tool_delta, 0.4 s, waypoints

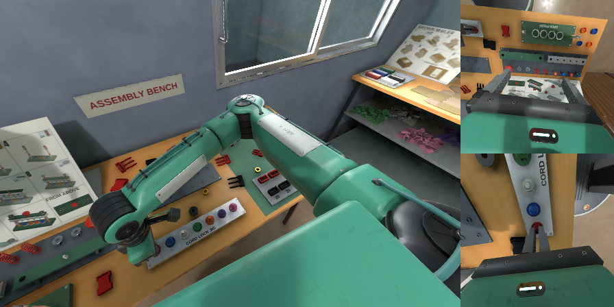R -212 530 137, 0 100 0, 50 0 -86, 7. L -502 285 56, 1 100 -1, -91 0 -42, 110. Base. Camera 571, 0 74 68, 100 0 0

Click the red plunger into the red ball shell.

R501500505499501499493 L499501500500499500500 B500500500
